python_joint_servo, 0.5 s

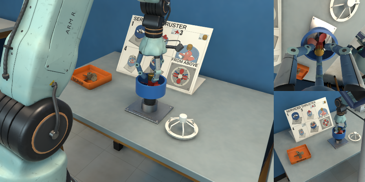R joints -22 13 105 -5 52 -167, 410 167 151, 1 0 -100, -98 -21 -1, 33, tips 0 -24 146, 21 12 147, -21 12 147. Torso joints 188. Base. Camera -88 -391 521, 53 68 -51, 80 -60 2
arm.servo_j([-0.384, 0.221, 1.836, -0.090, 0.903, -2.915])
arm.gripper.move(0.033)
arm.move_thumb(0.000, -0.024, 0.146)
arm.move_index(0.021, 0.012, 0.147)
arm.move_middle(-0.021, 0.012, 0.147)
torso.move(0.188)
base.move(0.000, 0.000, 0.000)

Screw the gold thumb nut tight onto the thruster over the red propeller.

arm.servo_j([-0.384, 0.220, 1.838, -0.090, 0.902, -2.916])
arm.gripper.move(0.021)
arm.move_thumb(0.000, -0.018, 0.147)
arm.move_index(0.017, 0.009, 0.147)
arm.move_middle(-0.015, 0.009, 0.147)
